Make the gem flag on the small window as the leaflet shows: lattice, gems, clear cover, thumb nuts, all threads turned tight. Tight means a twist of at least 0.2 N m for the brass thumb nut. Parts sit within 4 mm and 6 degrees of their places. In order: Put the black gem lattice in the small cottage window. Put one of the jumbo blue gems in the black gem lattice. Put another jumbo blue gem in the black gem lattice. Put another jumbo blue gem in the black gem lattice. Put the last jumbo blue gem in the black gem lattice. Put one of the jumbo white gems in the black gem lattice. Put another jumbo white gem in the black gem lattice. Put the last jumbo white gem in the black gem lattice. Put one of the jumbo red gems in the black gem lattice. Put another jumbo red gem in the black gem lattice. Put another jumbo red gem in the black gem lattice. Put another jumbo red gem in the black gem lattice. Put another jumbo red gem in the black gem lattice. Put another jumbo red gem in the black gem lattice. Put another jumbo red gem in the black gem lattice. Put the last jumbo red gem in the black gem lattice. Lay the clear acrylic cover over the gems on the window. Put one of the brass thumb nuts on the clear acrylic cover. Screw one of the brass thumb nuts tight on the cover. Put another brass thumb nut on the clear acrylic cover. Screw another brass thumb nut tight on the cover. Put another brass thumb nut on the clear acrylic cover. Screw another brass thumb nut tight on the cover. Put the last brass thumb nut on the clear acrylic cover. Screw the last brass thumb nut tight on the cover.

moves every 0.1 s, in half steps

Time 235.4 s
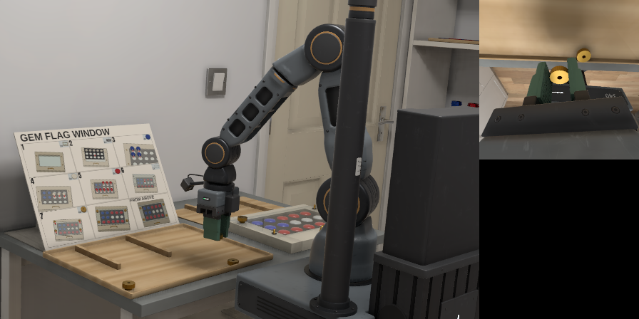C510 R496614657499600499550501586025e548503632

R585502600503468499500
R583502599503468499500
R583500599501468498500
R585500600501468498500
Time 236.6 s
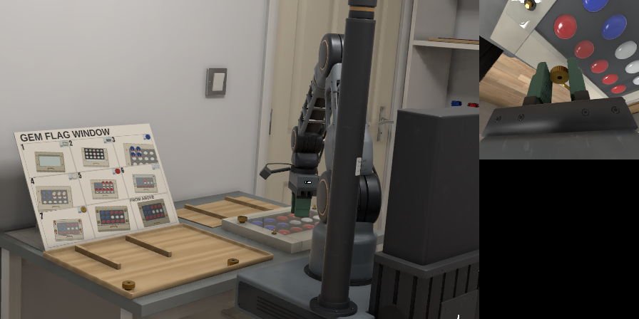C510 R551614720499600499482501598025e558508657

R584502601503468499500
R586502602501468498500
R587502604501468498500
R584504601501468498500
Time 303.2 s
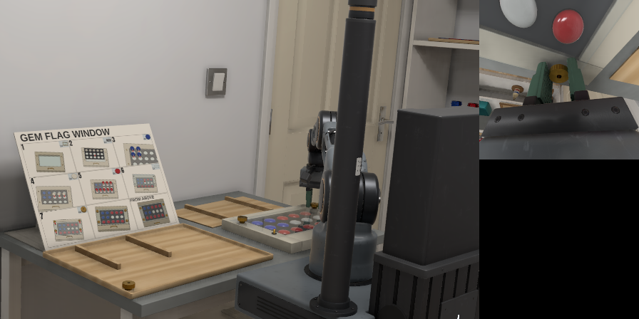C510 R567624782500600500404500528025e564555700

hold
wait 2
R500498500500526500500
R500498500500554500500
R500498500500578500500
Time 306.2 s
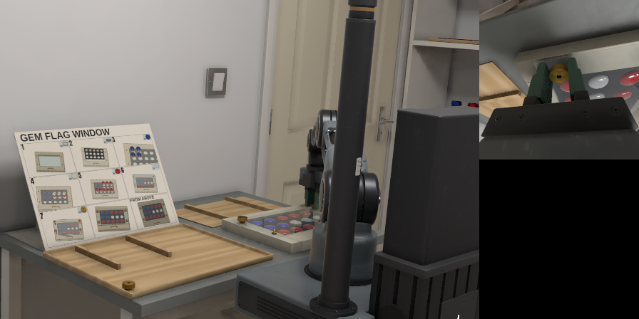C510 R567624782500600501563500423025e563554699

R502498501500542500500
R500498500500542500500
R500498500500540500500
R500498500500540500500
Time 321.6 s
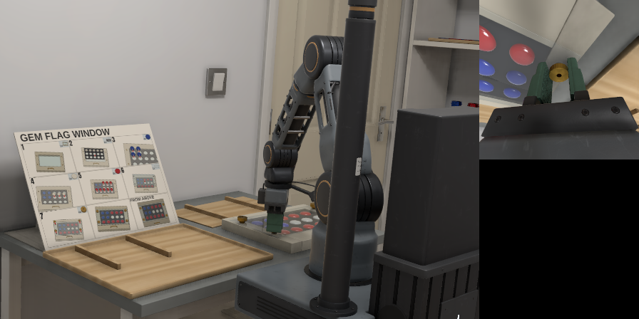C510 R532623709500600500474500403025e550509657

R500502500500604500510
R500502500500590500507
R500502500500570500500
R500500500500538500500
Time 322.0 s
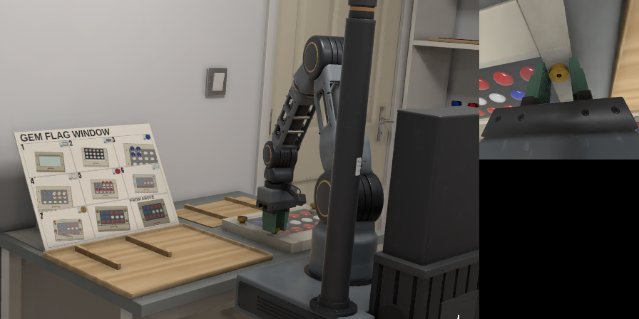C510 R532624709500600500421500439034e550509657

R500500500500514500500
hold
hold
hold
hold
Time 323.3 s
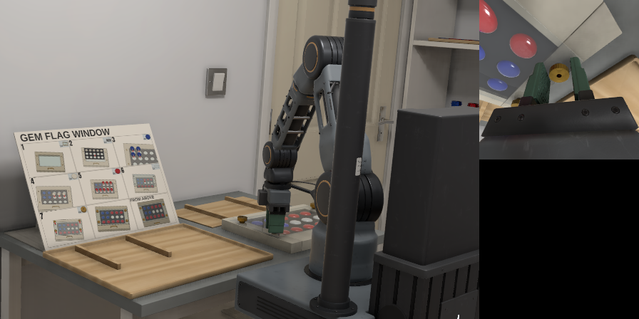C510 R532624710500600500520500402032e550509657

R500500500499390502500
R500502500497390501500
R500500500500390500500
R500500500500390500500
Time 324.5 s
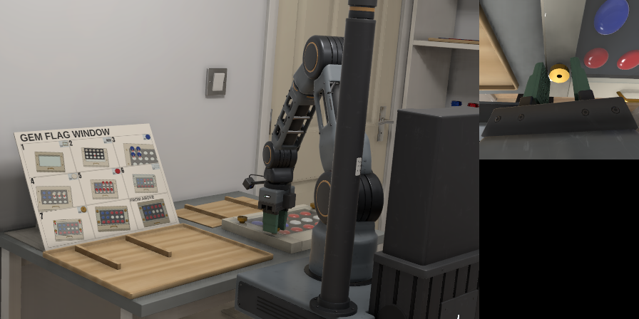C510 R532624710500600501547500588032e550509657

R500500500498390499500
R500500500500390500500
R502500501499390502500
R502500501500392500500
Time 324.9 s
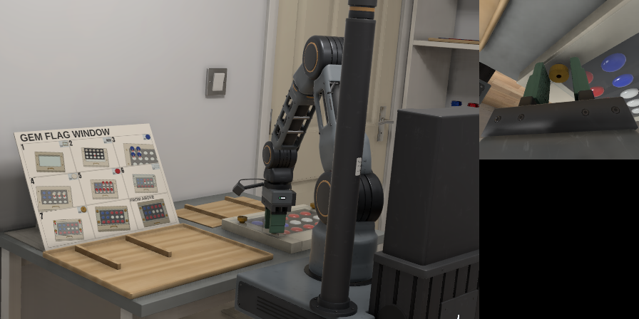C510 R532624710500600500468500595032e550509658

R500500500500390500500
R498498499500390500500
R500498500500390500500
R500500500499392502489
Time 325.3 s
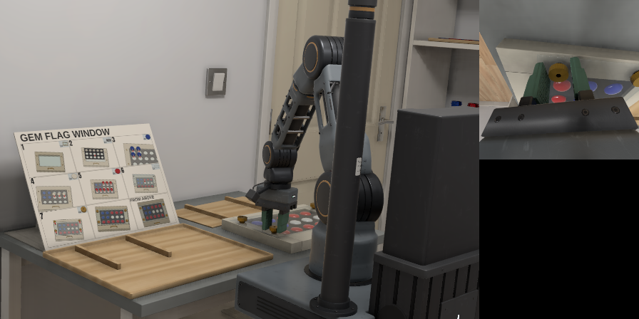C510 R532623710501600500409500542032e550509657

R500500500499408502500
R500500500500430500500
R500500500500460500500
R500500500500486500500
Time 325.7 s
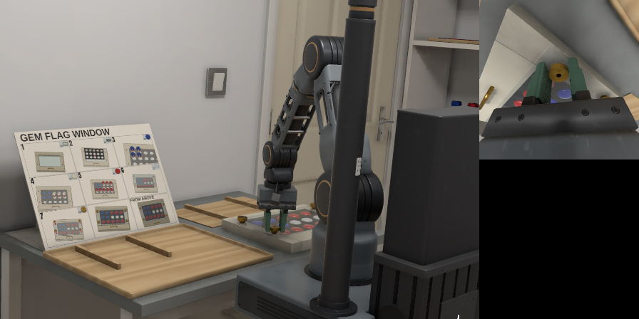C510 R532624710500600500400500491025e550509657

hold
hold
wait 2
R500500500500528500500
R500500500500558500500
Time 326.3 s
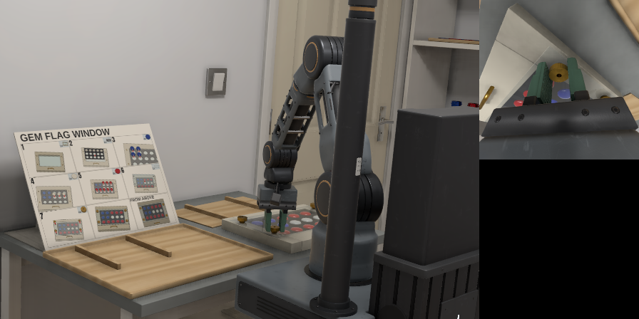C510 R532624710500600500400500498025e550509657

R500500500500582500500
R500500500500600500500
R500500500500608500500
R500500500501610498500
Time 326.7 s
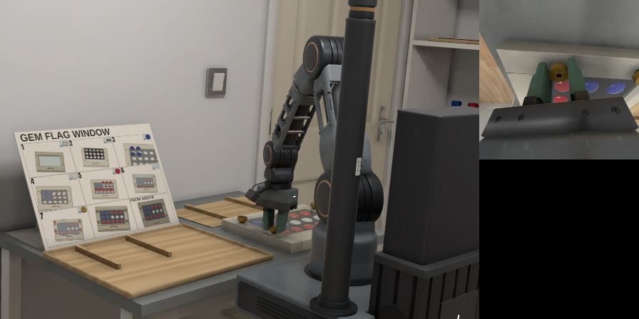C510 R532624709500600500422500562025e550509657

R500500500501610498500
R500500500500610500500
R500500500500610500500
R499500502500610500500
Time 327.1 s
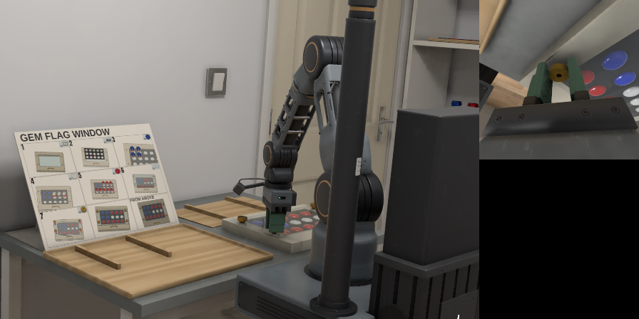C510 R532624709500600500491500600025e550509657

R499500502500610500500
R499500502500610500500
R499500502500610500500
R499500502500610500500
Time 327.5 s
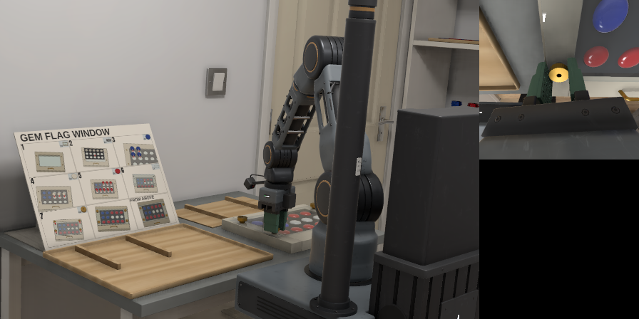C510 R532624709500600500567500575025e550509658

R499500502501610498500
R499502502501610498500
R499502502500612500500
R499500502502612501500
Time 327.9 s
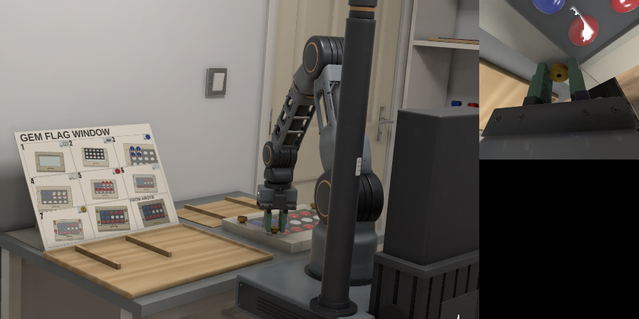C510 R532624709500600500600500502025e550509658

R499500502502610501500
R499502502500608500500
R500502500500610500500
R500502500501610498500
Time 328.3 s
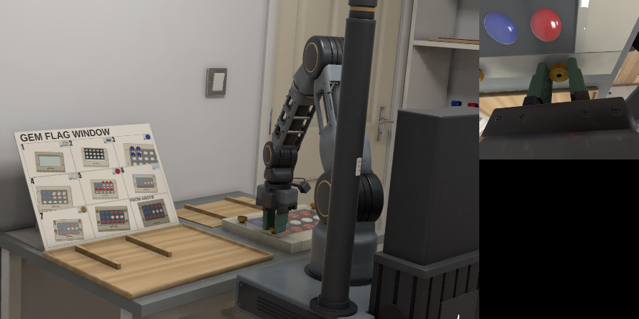C510 R532624709500600500571500429025e550509658

R500502500501612498500
R500502500500610500500
R500502500500610500500
R500502500500608500500
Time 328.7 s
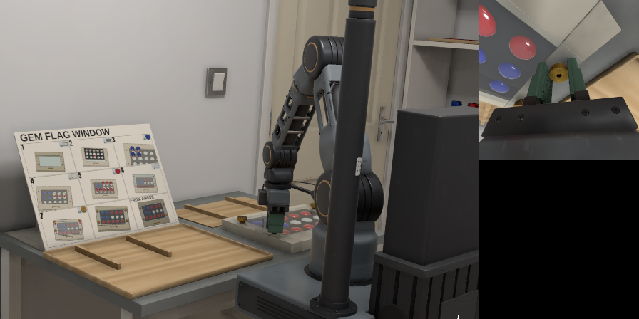C510 R532624709500600500496500400025e550509658

R500502500500608500500
R500502500500608500510
R500502500501592498507
R500502500501572498500
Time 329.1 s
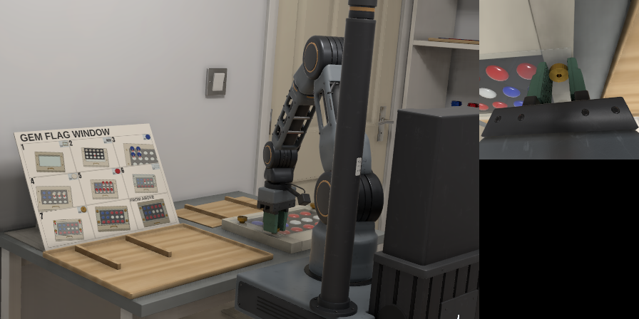C510 R532624709500600500428500430025e550509658

R500500500500540500500
R500500500500514500500
hold
hold
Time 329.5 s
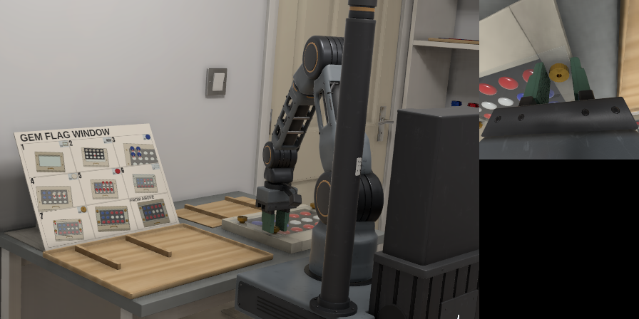C510 R532624710500600500417500445032e550509658

hold
hold
R500500500500472500500
R500500500500442500500
R500500500500416500500
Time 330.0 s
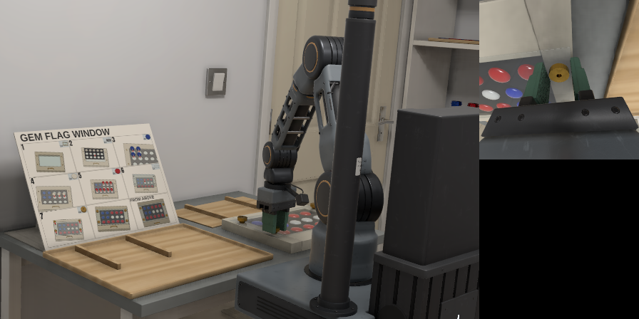C510 R532624709501600500436500423032e550509658

R500500500500400500500
R500500500499392502500
R500500500499392502500
R500500500500390500500
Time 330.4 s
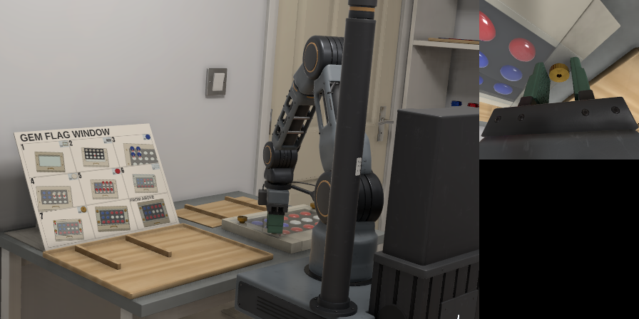C510 R532624710500600500509500400032e550509658

R500500500500390500500
R500500500500390500500
R500500500500390500500
R500500500500390500500
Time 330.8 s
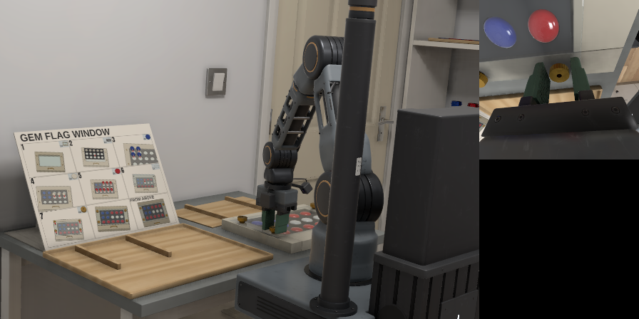C510 R532624709500600500579500439032e550509657

R500500500500390500500
R500500500498390499500
R500500500498390499500
R500500500500390500500
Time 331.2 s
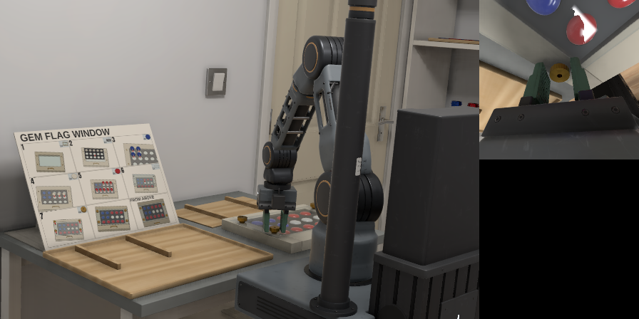C510 R532624709501600500599499516032e550509658

R502500501499390502500
R500500500500390500500
R500500500500390500500
R500500500500390500500
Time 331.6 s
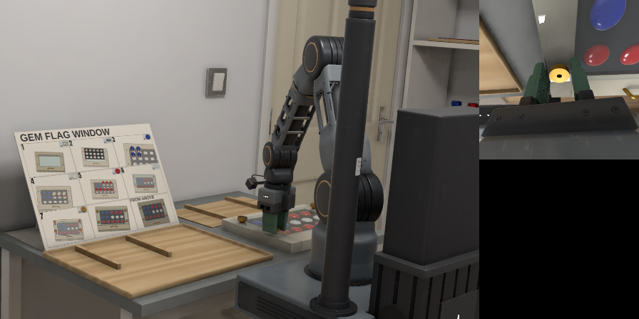C510 R532624709500600500556500583032e550509658

R500500500500390500500
R500500500500390500500
R500500500500390500500
R500500500500390500500
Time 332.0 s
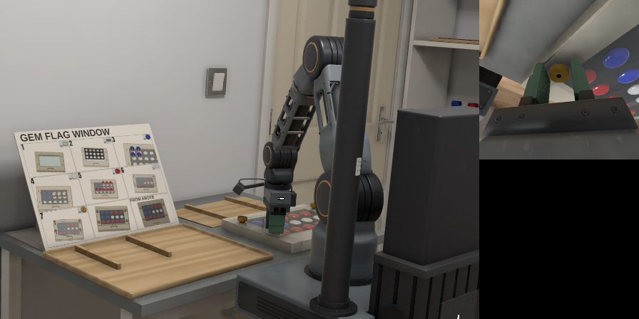C510 R532624710500600500478500598032e550509658

R500500500500390500500
R500500500500390500500
R500500500500390500500
R500500500500390500500
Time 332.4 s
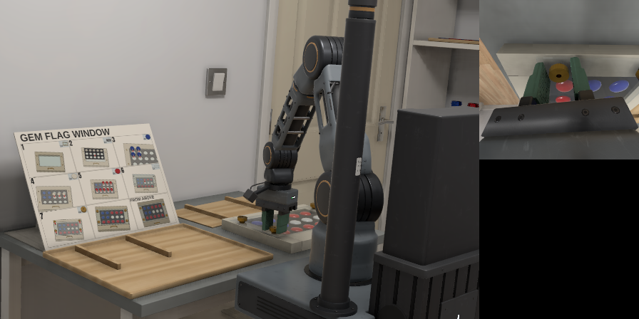C510 R532624710500600500414500550032e550509658

R500500500500394500489
R500500500500408500500
R500500500500430500500
R500500500500460500500
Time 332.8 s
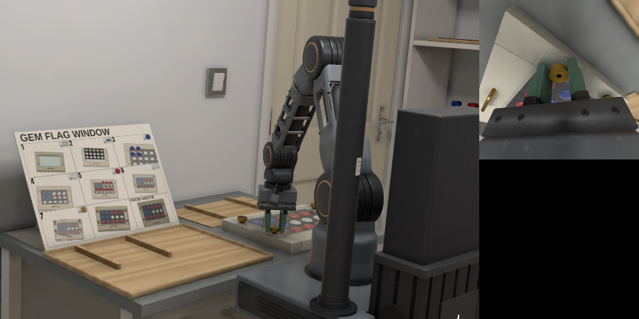C510 R532624710500600500400500492025e550509658

hold
R500500500500498500500
hold
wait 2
R500500500500528500500
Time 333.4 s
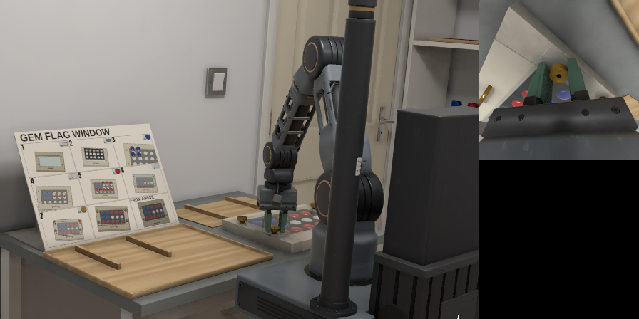C510 R532624710500600500401500489025e550509658

R500500500500558500500
R500500500500582500500
R500500500500600500500
R500500500500608500500
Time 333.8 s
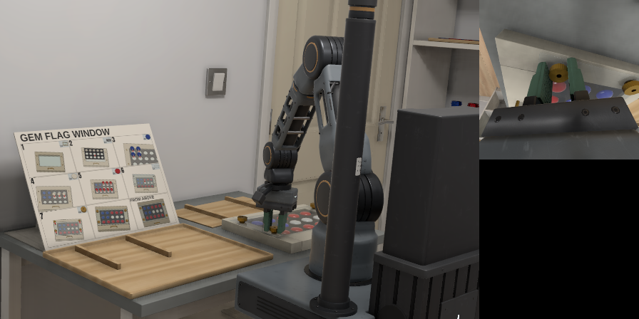C510 R532624710500600500411500545025e550509658

R500500500500610500500
R500500500500610500500
R500500500500610500500
R500500500500610500500
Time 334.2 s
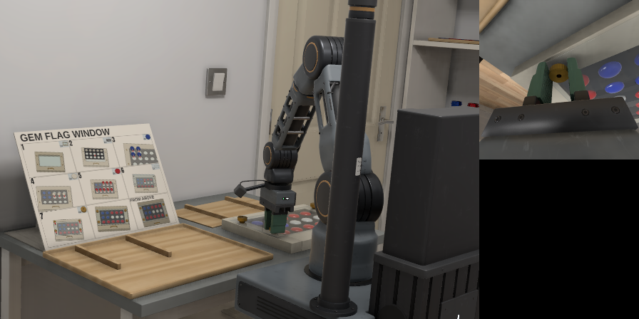C510 R532624709500600500471500596025e550509658

R500500500500610500500
R499500502500610500500
R499500502500610500500
R499500502500610500500
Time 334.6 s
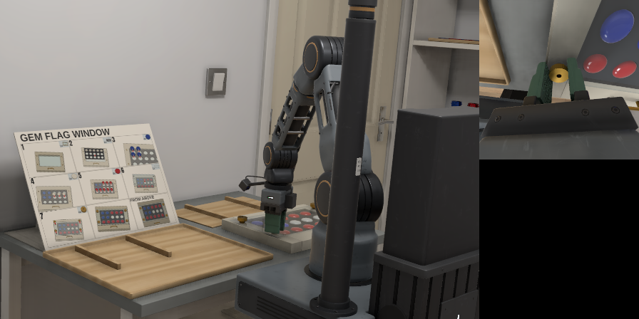C510 R532624709500600500550500586025e550510658

R499500502500610500500
R499500502500610500500
R499500502500608500500
R499500502501610498500
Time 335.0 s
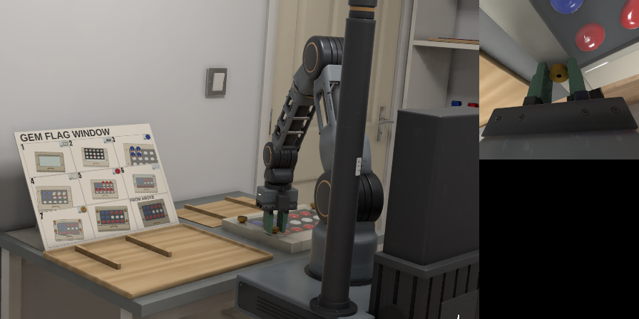C510 R532624709500600500597500523025e550510658

R499500502501610498500
R500500500500612500500
R500500500502610501500
R500500500500608500500
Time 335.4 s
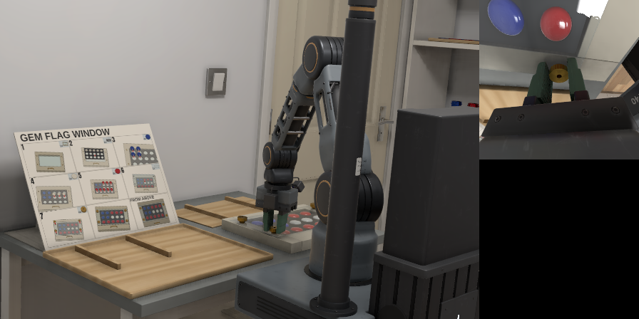C510 R532624710500600500583500445025e550510658

R500500500500610500500
R500500500500610500500
R500500500501610498500
R499500502501610498500
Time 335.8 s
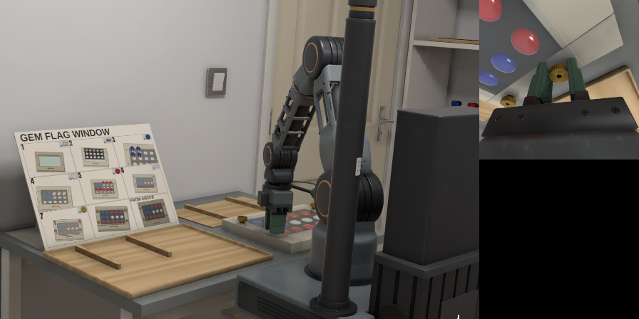C510 R532624709500600500517500401024e550510658

R499500502500610500500
R499500502500610500500
R499500502500606500510
R499500502500592500507
